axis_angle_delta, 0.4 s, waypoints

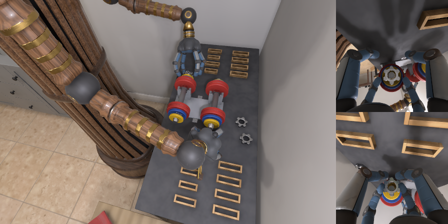R 599 -200 872, 17 57 -80, -77 58 25, 40, tips 0 -27 177, 25 0 175, 6 33 178, -35 -6 178. L 443 175 869, 16 -67 -72, 79 53 -31, 105, tips 0 62 179, 61 0 179, 0 -62 179, -62 0 179. Base. Camera 583 -547 1621, -21 50 -84, 96 26 -9

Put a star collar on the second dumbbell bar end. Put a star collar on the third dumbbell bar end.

right position: -0.1 2.1 0.1; rotation: 0.15 0.99 -0.02 2.1; gripper: 2.5; thumb: 0.0 0.0 0.0; index: 0.1 0.0 0.1; middle: -0.6 -0.8 -0.4; ring: 0.9 0.6 -0.3
left position: 0.0 0.0 0.0; rotation: 0.59 0.81 0.03 0.4; gripper: 10.5; thumb: 0.0 0.0 0.0; index: 0.0 0.0 0.0; middle: 0.0 0.0 0.0; ring: 0.0 0.0 0.0
base: 0.0 0.0 0.0
